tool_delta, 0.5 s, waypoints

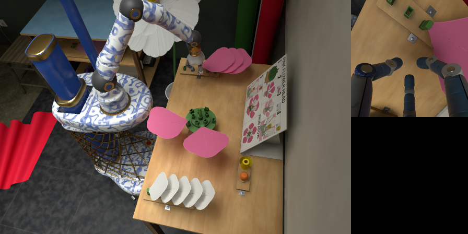R 8 1055 1032, 5 98 18, 99 -3 -13, 28, tips 0 -22 147, 19 11 147, -19 11 147. Base. Camera 1933, -9 82 56, 99 11 0

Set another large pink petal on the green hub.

R575488553526495512499i500500500m500500500 B500500500
